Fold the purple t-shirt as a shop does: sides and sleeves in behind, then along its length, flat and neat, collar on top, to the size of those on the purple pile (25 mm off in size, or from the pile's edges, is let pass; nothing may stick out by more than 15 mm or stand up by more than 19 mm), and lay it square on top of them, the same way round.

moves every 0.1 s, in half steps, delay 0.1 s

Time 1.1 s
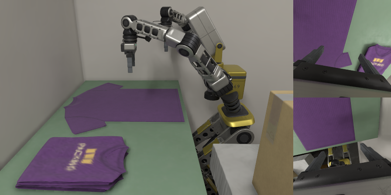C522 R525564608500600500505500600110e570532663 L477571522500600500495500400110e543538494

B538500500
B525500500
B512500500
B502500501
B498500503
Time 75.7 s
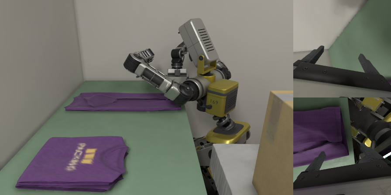C522 R544619571498595470600500494110e586555647 L477604641454560565535580451110e482567537

B497500509
B495500521
B489499535
L501498497 B483499547
B479499556
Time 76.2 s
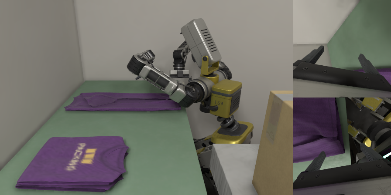C522 R547620565501595470600500502110e584555643 L474604629449560561539580454110e487567527

L500500496 B475499564
R499500498500498500500 B473499571
B472498575
R500500500 B472498577
B473498576
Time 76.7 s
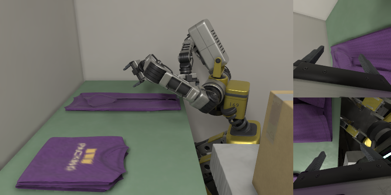C522 R557620544509595471596500528110e574555630 L471604588435560546549580465110e508567494

B474498573
B475498567
B477499560
B481499552
L498500501 B485499541
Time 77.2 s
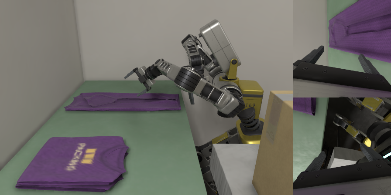C522 R572620528515595474586500551110e566555614 L478604548425560529556580478110e538567466

B490500529
L499500503 B495500516
R498500501500502500500 L499500503 B496500505
B489500500
B477500499
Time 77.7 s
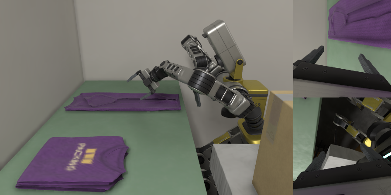C522 R578620524517595475582500557110e567555609 L482604538424560523558580483110e552567458

B463500500
B452500501
B444500501
B439500501
B437500501
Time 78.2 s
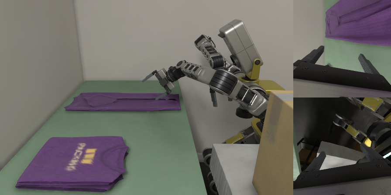C522 R601620522517595475582500557110e586555607 L505604535424560523558580483110e571567456

L500500500 B437500501
B441500500
B447500500
B456500500
B466500501
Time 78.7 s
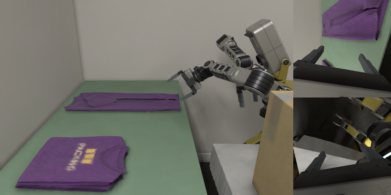C522 R633619519517595475582500557110e618555604 L537604532423560523558580483110e604567453

B479500500
B491500500
hold
hold
hold
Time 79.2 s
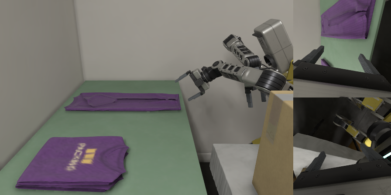C522 R640620518517595475582500557110e628555603 L544604531423560523558580483110e614567452

hold
hold
R488498526500504504500 L505504501
R474498553499506510500 L511510503
R467498565498508513500 L515514505500502500500
R466498563501508513500 L515516505
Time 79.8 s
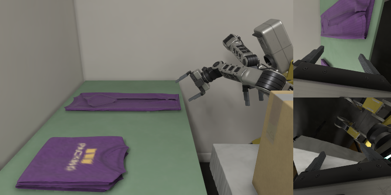C522 R638619524513596475583503555110e630555609 L546605531423560523558580483110e614567452

R463498562501510513500 L514514503501502502500
R460500564499510514500e531504563 L513514506
R457500564499510514500e534506559 L513516506
R456500562500510516500 L514518508500502500500
R455502560500510516500 L512520509
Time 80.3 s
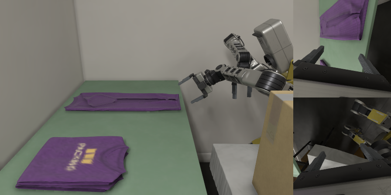C522 R627619541498596473587514548110e637556626 L549609533423559524557580482110e614568452

R452502560502510515500 L512518509500502500500
R451504558500510516500 L512518509
R450504556500510516500 L512520509500502500500
R448504553500510516500 L512522512501502502500
R447506551500512516500e524518532 L510520513
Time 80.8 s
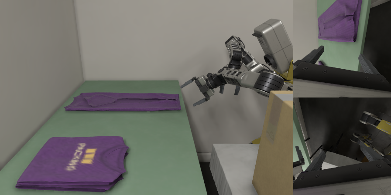C522 R614620557482595474588527539110e644562640 L553614535424559525556580482110e613569452

R446508550500512516500e523518530 L510520513500502500500
R447508547499512517500e519520528 L508520514500502500500
R447508544499512517500 L507522512
R446508542502512518500 L507522512500502500500
R446510538502512518500 L506520513
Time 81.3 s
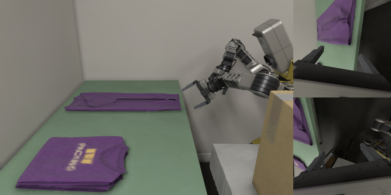C522 R600622570465591476586541530110e650568648 L555620539424559527556581481110e610571455

R446510535499512517500 L503520512501502502500
R448510534499510517500 L503520512
R447512532499510517500 L503520512500502500500
R449512529499512517500e500508504 L503518512e494502513
R451512528500512516500 L502518511500502500500e496502512
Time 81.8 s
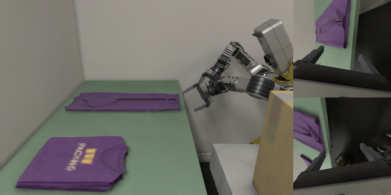C522 R585625580449584480581554521110e651573652 L556625542424558528554581480110e608574458

R454510524502512518500 L500516512501502502500
R456514520500512516500 L500516512501502502500
R457512517499510517500 L497514511
R458512516499510517500 L497514511500502500500
R461512517500510516500 L496512509
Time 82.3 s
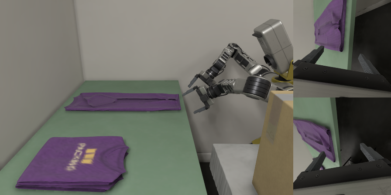C522 R573628586435575487574566513110e648576652 L556630545423557530553582480110e606575461

R463512513499510514500 L498510508500502500500
R467512511499510514500 L498510508
R470512509499510514500e481506493 L495510508501502502500
R472512508499510514500e481506493 L495508508
R474512507499508514500e481510493 L494508506500502500500
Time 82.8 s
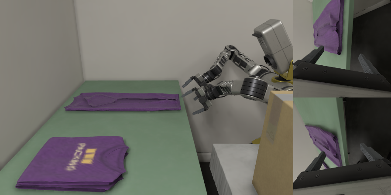C522 R563631589424565493565576506110e644579651 L556633548424557531553582479110e604577463

R476512507500508512500 L494506506
R477512505500508512500 L491508505500502500500
R469522503 L477518505
R459534502 L463532504
R457536503 L457536503
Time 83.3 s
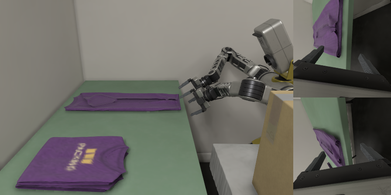C522 R556635591417556498556583501110e639582649 L552635549424557532552582478110e603580464

R462532502 L462534502
R468528501 L468530501
R473524502 L473524502
R487514501 L485514502
R496504500
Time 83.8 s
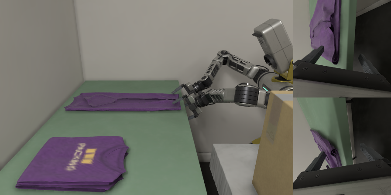C522 R546644591418557498557582502110e632587646 L542644550424557532553582478110e600587467

R500500500
hold
L500500500
R500506500 L500506500
R500514500 L500514500
R500518500 L500518500
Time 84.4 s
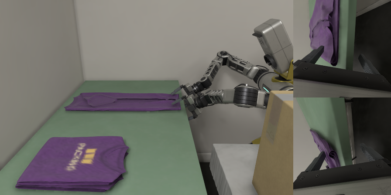C522 R545645591418557498557582502110e632588646 L542645550424557532552582478110e599587467

R500516500 L500516500
R500512500 L500512500
R500508500 L500508500
R500504500 L500506500
R500504500 L500506500
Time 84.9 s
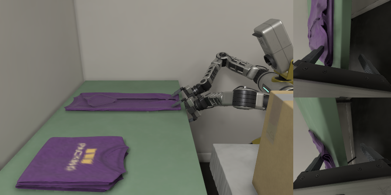C522 R545649591417556498556583502110e631590646 L542649550424557532552582478110e599590467

R500506500 L502506499
R500506500 L502506499
R500508500 L500506500500500500500
R503508501 L500506500
R507508500 L506506499
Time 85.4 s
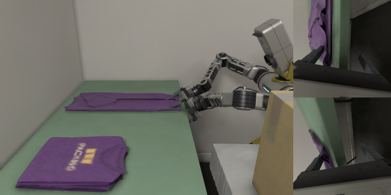C522 R545649591417556498556583502110e630591646 L542649550424556532551583479110e599591467

R512506500 L513506499
R516506500 L515506498
R516508500 L516506500
R516508500 L516506500
R518508498 L516506500
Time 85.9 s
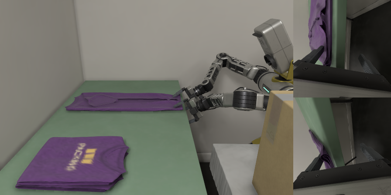C522 R549649591417555498555583502110e632591647 L546649550423555532551583479110e599591466

R518508498 L516508500
R516508500 L516508500
R516508500 L517508497
R518508498 L518508498
R518508498 L516508500
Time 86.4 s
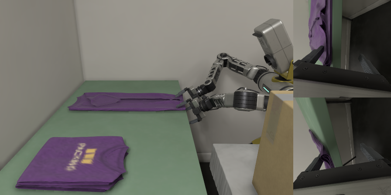C522 R552649591417555498555583502110e633592648 L549649549423555532551583479110e599591466

R516508500 L516508500
R516508500 L515508498
R518508498 L518508498
R518508498 L518508498
R515508498 L515508498
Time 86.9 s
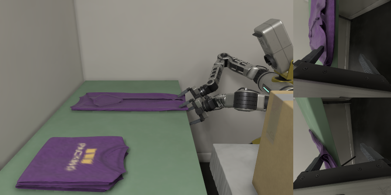C522 R557649591417555498555583501110e635592650 L553649549423555532551583479110e599591465

L511508498
R504508500
hold
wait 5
R505506501 L504508500
R512508500 L510508501
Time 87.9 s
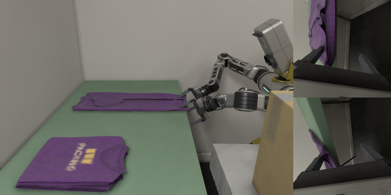C522 R558649590417555498555583501110e635592650 L554649549423555532551583479110e599591465

R514508501 L514508501
R516508500 L516508500
R516506500 L517508497
R515508498 L515508498
R513508499 L513508499
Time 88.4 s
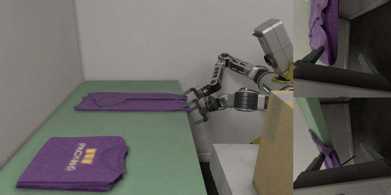C522 R561649590417555498555583502110e637593651 L558649549423555532551583479110e599591464

hold
hold
hold
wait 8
R496494500500500496500 L500494500497500495500
R491482501499500494493 L497482502496500493493
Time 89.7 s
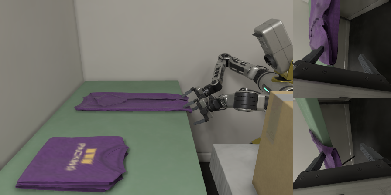C522 R562649590417556498555583502110e637593652 L559649549423555532551583479110e599591464

R484478500 L488480503
R479482501499500498489 L482484504499502498489
R481488500 L480488503
R484490500500500500491 L483488503500500500491
R487492501 L487490501
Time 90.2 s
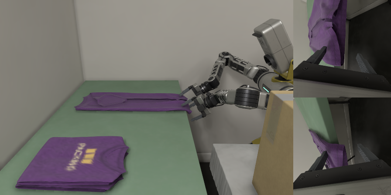C522 R558645590418558498558582501085e637590651 L555645549425558532553581477086e600588464

R487492501500500500491 L488492503500500500491
R488492500 L489492502
R490492499500500500491 L490492504500500500491
R493492500 L492492502
R498492501500500500491 L497494502500500500491
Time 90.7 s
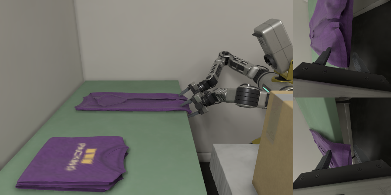C522 R554643591418558498558582501068e636589650 L552642550425558532553581477068e600586465

R502492499 L501494502
R503492498500500500490 L504492502500500500491
R502492499 L504492502
R503492501501500502490 L504492502501500502490
R504494500500500500490 L504492502501500502491
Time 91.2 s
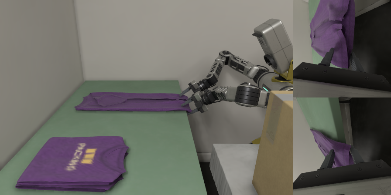C522 R555641590418558498558582501039e636588650 L552641550425558532553581477040e600586465

R506494499500500500492 L504494500500500500490
R504494500 L504494500500500500492
R504494500500500500490e503490498 L505494501500500500483
R506496499500500500490 L505496501e503490505
R508498498500500500492 L505498501500500500490
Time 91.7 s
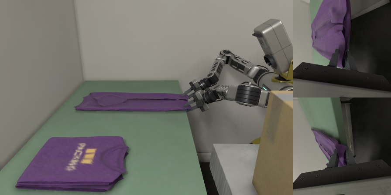C522 R556639590418557498557582501021e637586650 L554639551425558532553582477023e601584465

R507498500 L505498501500500500490
R504498500500500500493 L507500503499500498494
R506502499500500500493 L507502503499500498494
R509508499 L508506502
hold
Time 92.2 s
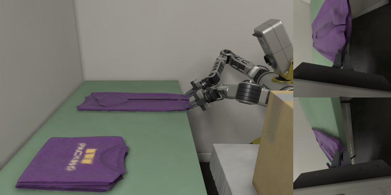C522 R558638590418557498557582501007e638586650 L555638551425558532553582477007e601583466

R503506501
hold
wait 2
R507502500500500496500 L509504499500500496500
R513498499500500493500 L515500498499500494500
R518494498500500493500 L518496498499500494500
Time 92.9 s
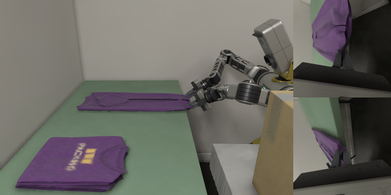C522 R559638590418557498557582501007e638586651 L556638552425558532553582478007e601583466

R518490498500500496500 L516492500499500494500
R518490498500500496500 L518490498499500494500
R518488498499500494500 L518488498499500494500
R518486498500500493500 L518486498501500495500
R521486499500500493500 L520486497501500495500
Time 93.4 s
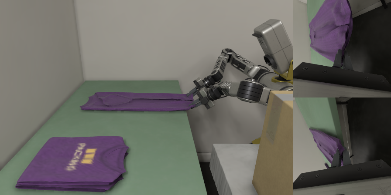C522 R564636589422562498562578501007e641583652 L561636551428562531558578477006e603580465

R520484497499500494500 L520486497499500494500
R518482498500500496500 L519484500499500494500
R519482500501500495500 L519482500499500494500
R521480499500500493500 L521480499500500493500
R520480497499500494500 L521478499501500495500
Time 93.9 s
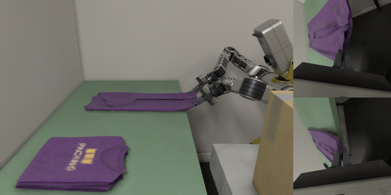C522 R569632589425566498566575501007e644581652 L566632551432566531562575476006e604577464

R518478498499500494500e513482499 L520478497500500496500
R519478500500500493500 L520478497499500494500
R521476499500500493500 L520474497500500493500
R521474499500500493500 L519474500500500493500
R520472497500500493500 L519474500499500494500e513478499
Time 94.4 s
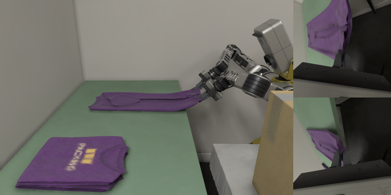C522 R574626589429570497570571500007e648577653 L572626550435570531566572477006e606573462

R520472497499500494500 L521472499499500494500
R519470500499500494500 L521470499500500493500
R519468500500502493500 L518468498500500493500
R518468498500502493500 L518468498500500493500
R520466497500500493500 L518466498499500494500
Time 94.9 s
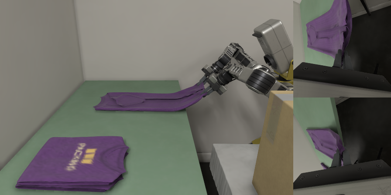C522 R580618589434575497575566500007e651575653 L577618550440574531570567476006e610569461

R518466498500500493500 L518466498499500494500
R518464498499500494500 L518464498500500493500
R518464498499500494500e514482496 L518464498500498493500
R518462498500500493500 L518462498499500494500
R518462498500500493500 L518462498499500494500
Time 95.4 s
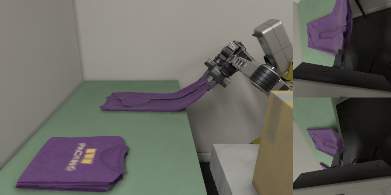C522 R584608588438579497579562499007e654571652 L582608550444577531574563477006e612565461

R516462500500500493500 L518462498500500493500
R516460500499500494500 L516460500500500493500
R516458500499500494500 L516458500499500494500
R516458500500500493500 L516458500499500494500
R515458498500500493500 L516458500500500493500
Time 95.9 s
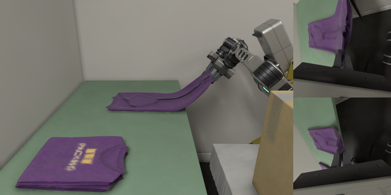C522 R589597588443582496582557499006e656567651 L586598549449581530578558476006e615561461

R515458498500500493500 L515458498500500493500
R513458499 L513458499499500494500e516480507
R513458499500500496500 L514458501499500494500
R513458499499500494500e508480486 L513458499
R513458499500500493500 L513458499500500496500
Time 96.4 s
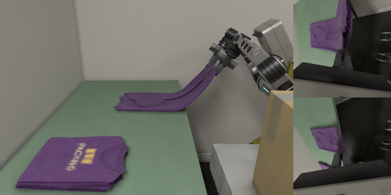C522 R593586587448585496585552499006e657563648 L591586549454584530581553476006e618557463

R513456499501500495500 L512458500500500493500
R512458500500500496500 L512458500
R512460500500500496500 L511458498500500496500
R512460500500500496500 L511458498500500496500
R509460499500500496500 L512460500500500496500
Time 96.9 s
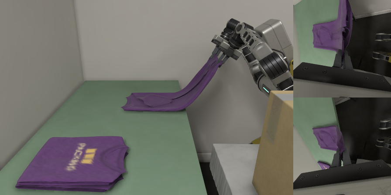C522 R597573587453588496588547499006e657557643 L594573549459586530584549475006e621553466

R509464499500500496500 L510464501500498496500
R506478499 L504478500
hold
hold
R500500500
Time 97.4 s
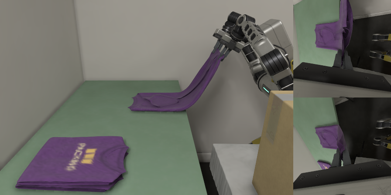C522 R598567587455589496589545499006e657555641 L596567549461587529585546476006e622551468

hold
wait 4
R505490501 L506490499
R512480500 L513480499
R515476498 L516476500
R513478499 L513478499
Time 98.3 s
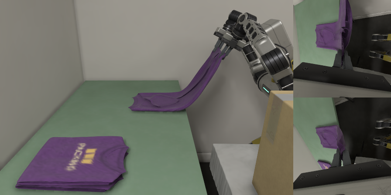C522 R600564587455589496589545499006e658554640 L598564548461587529585547476006e624550469

R509486499
L503496501
hold
hold
hold
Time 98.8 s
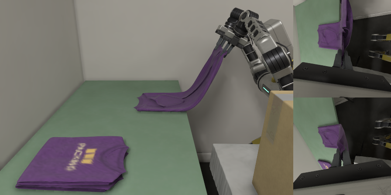C522 R601562587455589496589545499006e658554639 L599563548461587529585546476006e624550469

hold
hold
hold
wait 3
B503500500
B511500500
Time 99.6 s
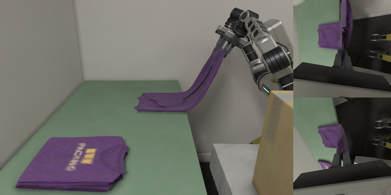C522 R601562587455589496589545499006e658554639 L599563548461587529585547476006e624550469

B523500500
B535500500
B547500500
B555500500
B561500500
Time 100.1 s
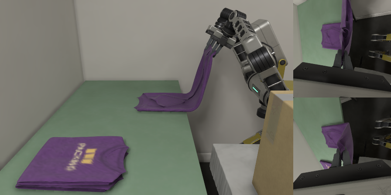C522 R584562588455589496589545499006e644554641 L582562550460587529585547476006e610550471

B563500500
B562500500
B558500501
B551500501
B542500500
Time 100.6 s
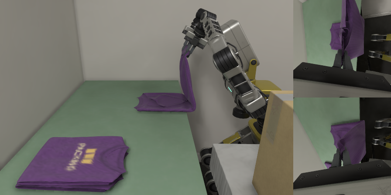C522 R549562591455589496589545499006e606554644 L546563553461587529585546476006e572550474

B531500500
B518500500
hold
R503498501500500500500
Re506494499
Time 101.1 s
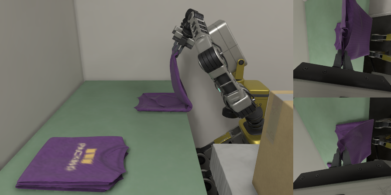C522 R540562592455589496589545499006e596554645 L537563554461587529585546476006e563550475

hold
hold
hold
R500500500
hold
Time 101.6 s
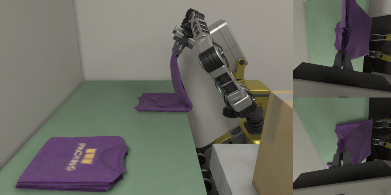C522 R540562592456589496590544499006e598553645 L538563554461587529585547476006e563549475

hold
hold
hold
hold
hold
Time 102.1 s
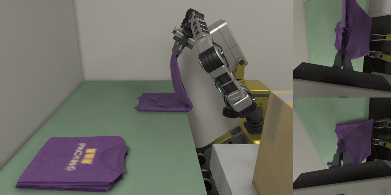C522 R540562592455589496590545499006e598553645 L537563554461587529585547476006e563549475

hold
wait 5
R496508500 L496508500
R492518502 L491518501
R489522505 L488522500499502498500
R488522503501500497500 L488522500500502496500
